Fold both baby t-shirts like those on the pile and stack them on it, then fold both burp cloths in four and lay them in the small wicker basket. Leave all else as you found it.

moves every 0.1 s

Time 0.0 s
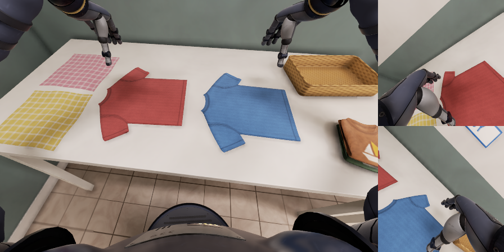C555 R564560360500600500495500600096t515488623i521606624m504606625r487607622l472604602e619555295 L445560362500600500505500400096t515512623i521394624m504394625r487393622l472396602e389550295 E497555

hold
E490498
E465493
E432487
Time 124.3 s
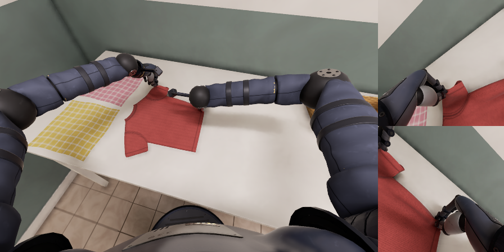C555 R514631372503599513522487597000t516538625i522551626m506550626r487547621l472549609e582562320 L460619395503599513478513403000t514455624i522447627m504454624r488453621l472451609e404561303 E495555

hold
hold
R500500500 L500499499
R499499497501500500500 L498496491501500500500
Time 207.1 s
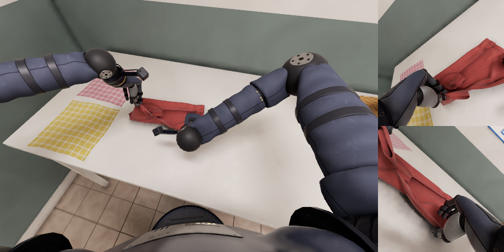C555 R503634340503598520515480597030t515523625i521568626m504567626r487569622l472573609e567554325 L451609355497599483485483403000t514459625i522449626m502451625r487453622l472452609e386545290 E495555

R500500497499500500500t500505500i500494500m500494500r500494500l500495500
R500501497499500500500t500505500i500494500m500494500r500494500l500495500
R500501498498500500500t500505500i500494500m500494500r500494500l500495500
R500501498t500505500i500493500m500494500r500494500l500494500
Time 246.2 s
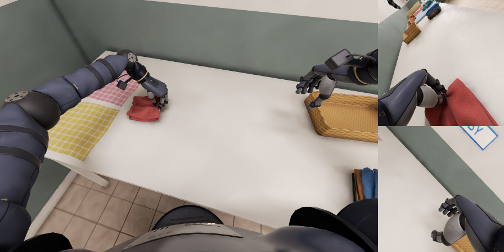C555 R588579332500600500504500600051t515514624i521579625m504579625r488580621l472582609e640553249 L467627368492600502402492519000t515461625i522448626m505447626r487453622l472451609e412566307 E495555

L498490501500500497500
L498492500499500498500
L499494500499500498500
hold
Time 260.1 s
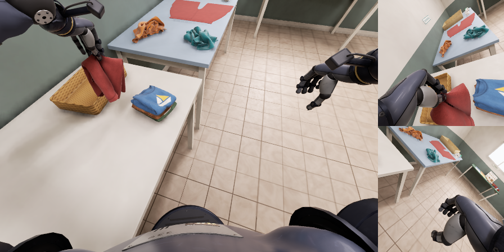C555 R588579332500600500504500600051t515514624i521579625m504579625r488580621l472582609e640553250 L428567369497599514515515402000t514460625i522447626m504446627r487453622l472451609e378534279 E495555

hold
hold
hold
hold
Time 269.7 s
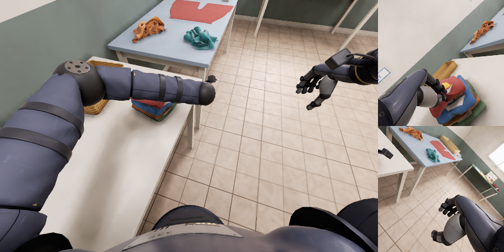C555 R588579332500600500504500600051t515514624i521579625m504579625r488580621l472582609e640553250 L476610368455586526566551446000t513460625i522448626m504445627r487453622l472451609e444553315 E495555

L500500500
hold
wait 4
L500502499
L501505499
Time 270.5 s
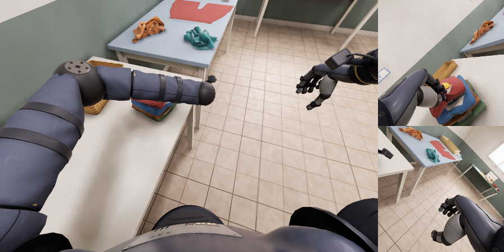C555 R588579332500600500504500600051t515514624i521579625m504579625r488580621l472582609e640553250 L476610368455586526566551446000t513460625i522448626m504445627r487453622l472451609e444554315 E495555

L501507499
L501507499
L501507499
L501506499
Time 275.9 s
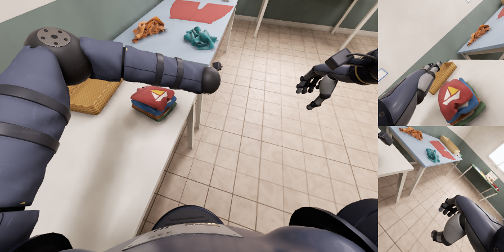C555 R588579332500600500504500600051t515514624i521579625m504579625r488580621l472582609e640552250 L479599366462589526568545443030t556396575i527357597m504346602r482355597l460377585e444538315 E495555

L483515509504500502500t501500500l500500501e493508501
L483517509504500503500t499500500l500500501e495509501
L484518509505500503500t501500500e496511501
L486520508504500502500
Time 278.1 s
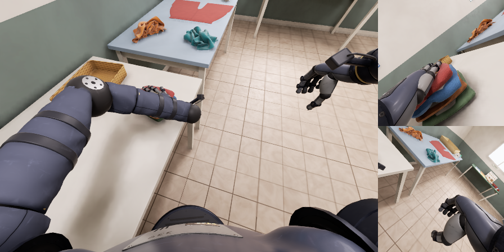C555 R588579332500600500504500600051t515514624i521579625m504579625r488580621l472582609e640552250 L468633372458584534565554448030t557396574i527357597m504346602r482355597l460377586e444562315 E495555

L500503500
L500504500t498500501e496508498
L500504500e496510498
L499504499
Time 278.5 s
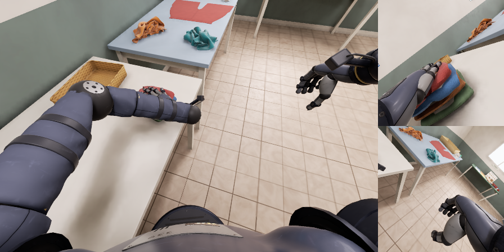C555 R588579332500600500504500600051t515514624i521579625m504579625r488580621l472582609e640552250 L468634372458584534565554448030t556396575i527357597m504346602r482355597l460377586e444565314 E495555

L499503500t498499500
L500502500l500500499
Lt500500499l500500499
Lt501501500
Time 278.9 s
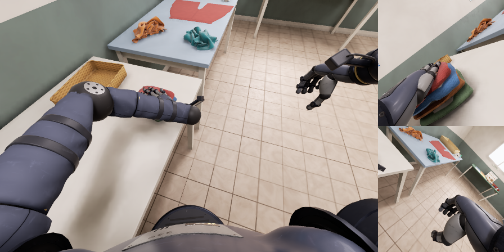C555 R588579332500600500504500600051t515514624i521579625m504579625r488580621l472582609e640552250 L468635372458584534565554448029t554395574i527357597m504346602r482355597l460379587e444566314 E495555

Lt501501500l500500499
Ll500500498
Ll500500498
Ll499496493
Ll499495491
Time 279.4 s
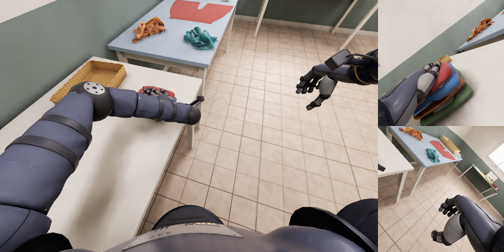C555 R588579332500600500504500600051t515514624i521579625m504579625r488580621l472582609e640552250 L468635372458584534565554448030t555396574i527357597m504346602r482355597l461378587e444565314 E495555

L499497500t501500501l499495490
L499490500l499498496
L500483500l500501502
L500477500l501503506
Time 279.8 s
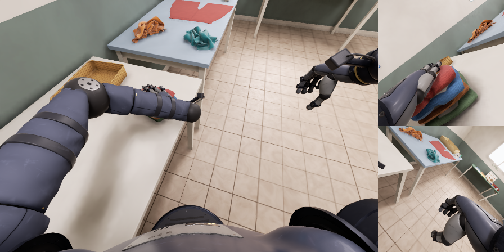C555 R588579332500600500504500600051t515514624i521579625m504579625r488580621l472582609e640552249 L468629372458584534565554447030t556397575i527357597m504346602r482355597l460375582e442563314 E495555

L500472499l500502503
L501470498499501500500l500501502e493478502
L503469494498502498500e490475501
L505468488497504496500
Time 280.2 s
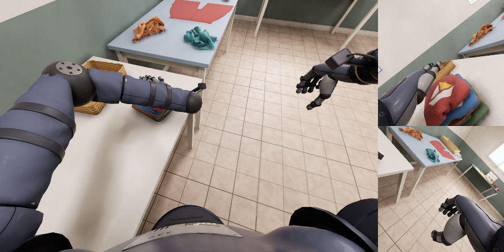C555 R588579332500600500504500600051t515514624i521579625m504579625r488580621l472582609e640552249 L469616370460586534565552445030t556397575i527357597m504346602r482355597l460377585e438554315 E495555

L507469482496506495500
L509471477494507494500
L510474475493508494500
L510478475493508494500e485482496
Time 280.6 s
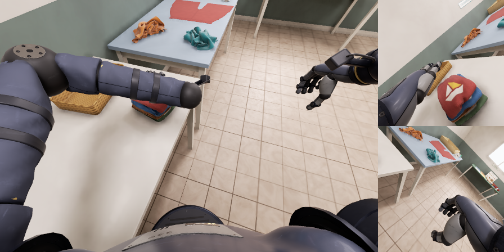C555 R588579332500600500504500600051t515514624i521579625m504579625r488580621l472582609e640552249 L474604359472591530562541433030t556397575i527357597m504346602r482355597l460377585e430545314 E495555

L509483477493507494500e488485496
L508487481494506495500e490487496
L506492487495505496500e495489497
L503496494e497491498
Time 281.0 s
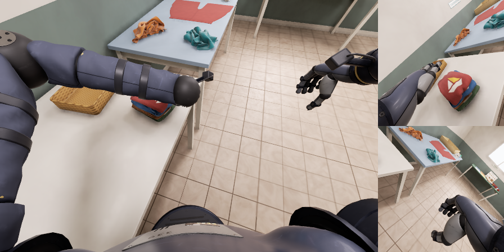C555 R588579332500600500504500600051t515514624i521579625m504579625r488580621l472582609e640552250 L477599352481595525559531425030t556397575i527357597m504346602r482355597l460377585e425538312 E495555

hold
hold
hold
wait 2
E512500
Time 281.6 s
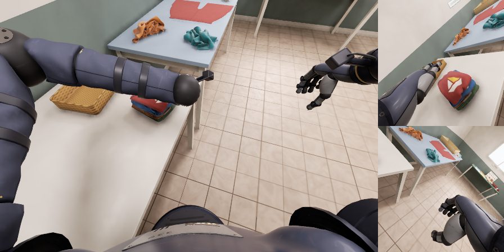C555 R588579332500600500504500600051t515514624i521579625m504579625r488580621l472582609e640552250 L478599352481595524559531425030t556397575i527357597m504346602r482355597l460377585e425537312 E495555

E534500
E563500
E593500
E620500
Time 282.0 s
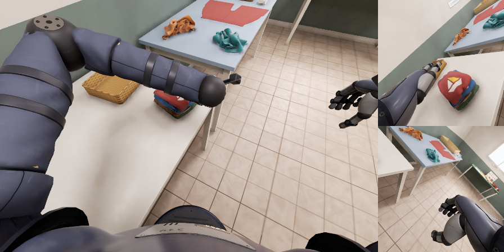C555 R608579310500600500527500596051t515514624i521579625m504579625r488580621l472582609e640552218 L505599354487595528540531414030t556397575i527357597m504346602r482355597l460377585e445537327 E508555

E641500
E654500
E659500
E655500
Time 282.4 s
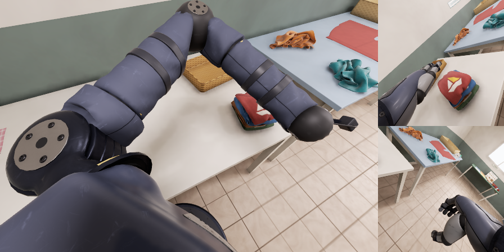C555 R633579230500600500579500561051t515514624i521579625m504579625r488580621l472582609e603552137 L578599327506595530480531407030t556397575i527357597m504346602r482355597l460377585e514537342 E545555

E643500
E624500
E599500
E568500
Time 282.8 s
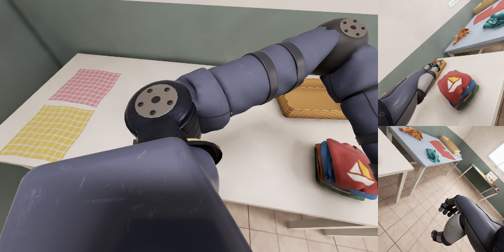C555 R610579159500600500600500507051t515514624i521579625m504579625r488580621l472582609e534552098 L617599270522595522432531433030t556397575i527357597m504346602r482355597l460377585e572537318 E579555

hold
hold
hold
hold
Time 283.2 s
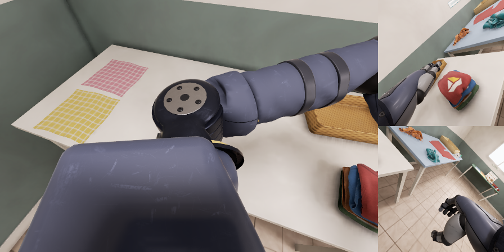C555 R599579145500600500600500495051t515514624i521579625m504579625r488580621l472582609e516552095 L621599255524595519424531442030t556397575i527357597m504346602r482355597l460377585e582537308 E586555

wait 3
E496500
E479500
E452501
E420501
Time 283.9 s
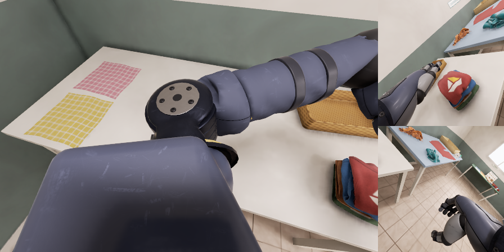C555 R606579153500600500600500503051t515514624i521579625m504579625r488580621l472582609e527552096 L619599265523595521429531436030t556397575i527357597m504346602r482355597l460377585e576537314 E581555

E390502
E367502
E353502
E349502
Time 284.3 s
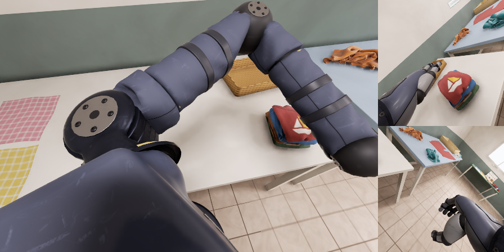C556 R632579218500600500585500553051t515514624i521579625m504579625r488580621l472582609e594552129 L586599320509595529472531409030t556397575i527357597m504346602r482355597l460377585e524537341 E551555

E354502
E370502
E394501
E425501
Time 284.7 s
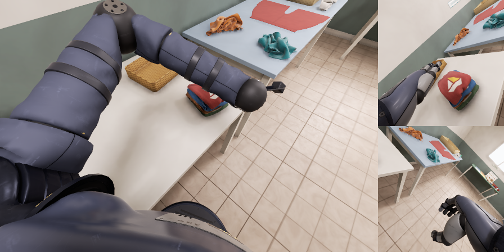C556 R618578294500600500540500592051t515514624i521579625m504579625r488580621l472582609e636552198 L523598353491595529527531409030t556397575i527357597m504346602r482355597l460377585e460537335 E516556

E458500
hold
hold
hold
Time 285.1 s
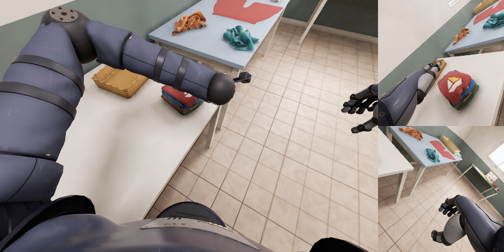C556 R608578310500600500527500596051t515514624i521579625m504579625r488580621l472582609e640552218 L505598355487595528540531414030t556397575i527357597m504346602r482355597l460377585e445537328 E508556

hold
hold
hold
B499500500
B495500501
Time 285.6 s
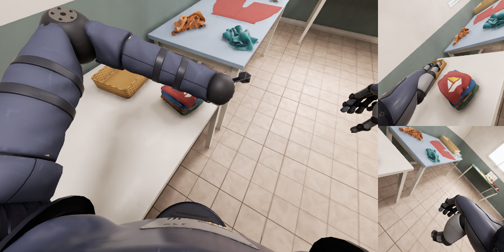C556 R608579310500600500526500596051t515514624i521579625m504579625r488580621l472582609e640552218 L505599354487595528540531414030t556397575i527357597m504346602r482355597l460377585e445537327 E508556

B487500503
B478500506
B470500508
B463500510
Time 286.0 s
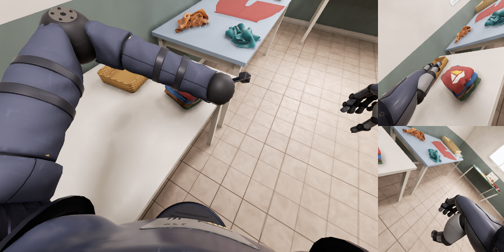C556 R608579310500600500526500596051t515514624i521579625m504579625r488580621l472582609e640552220 L505599354487595528540531414030t556397575i527357597m504346602r482355597l460377585e446537329 E508556

B456500512
B450499514
B444499515
B440499514
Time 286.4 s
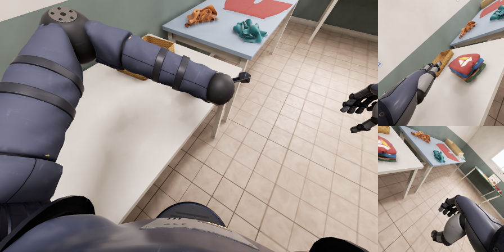C556 R608579310500600500526500596051t515514624i521579625m504579625r488580621l472582609e640552221 L505599354487595528540531414030t556397575i527357597m504346602r482355597l460377585e446537331 E508556

B436499515
B433499517
B432499517
B431499518
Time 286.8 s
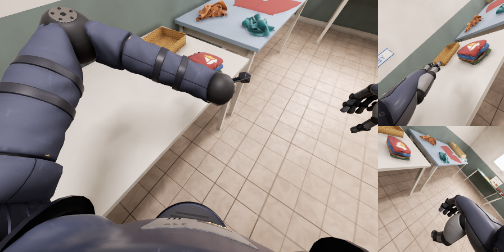C556 R608578310500600500526500596051t515514624i521579625m504579625r488580621l472582609e640552221 L505598355487595528540531414030t556397575i527357597m504346602r482355597l460377585e447537332 E508556

B431499518
B432499517
B435499517
B438499516
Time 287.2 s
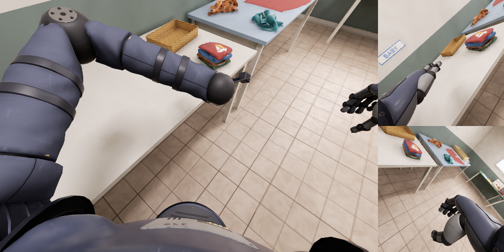C556 R608578310500600500526500596051t515514624i521579625m504579625r488580621l472582609e640552221 L505598355487595528540531414030t556397575i527357597m504346602r482355597l460377585e447537332 E508556

B442499515
B447499513
B453499511
B460499509
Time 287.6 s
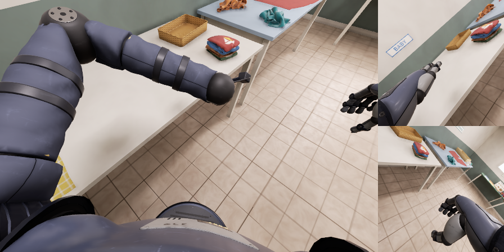C556 R608578310500600500526500596051t515514624i521579625m504579625r488580621l472582609e640552220 L505598355487595528540531414030t556397575i527357597m504346602r482355597l460377585e446537331 E508556

B467500508
B475500505
B483500505
B491500503
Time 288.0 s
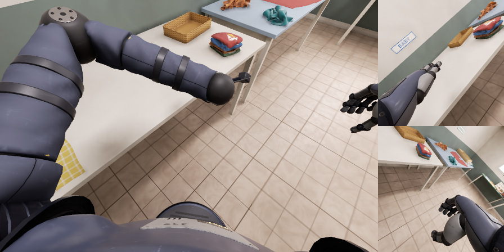C556 R608578310500600500526500596051t515514624i521579625m504579625r488580621l472582609e640552219 L505598355487595528540531414030t556397575i527357597m504346602r482355597l460377585e445537329 E508556

B497500503
B500500508
B501500517
B501500526
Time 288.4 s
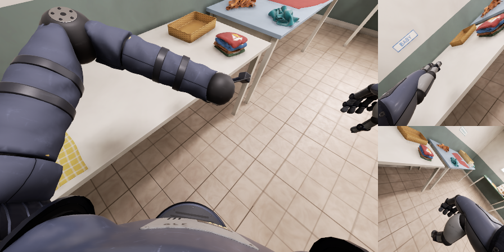C556 R608579310500600500526500596051t515514624i521579625m504579625r488580621l472582609e639552217 L505598355487595528540531414030t556397575i527357597m504346602r482355597l460377585e446537328 E508556

R498499500 L498500500 B500500534
L498500500 B500500542
R499500501 B500500549
L499500500 B500500555
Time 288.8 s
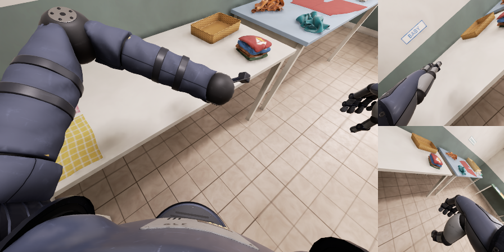C556 R608579310500600500526500596051t515514624i521579625m504579625r488580621l472582609e640552216 L505599355487595528540531414030t556397575i527357597m504346602r482355597l460377585e447537329 E508556

B500500561
B500500567
R499499500 B500500571
L499500500 B500500575
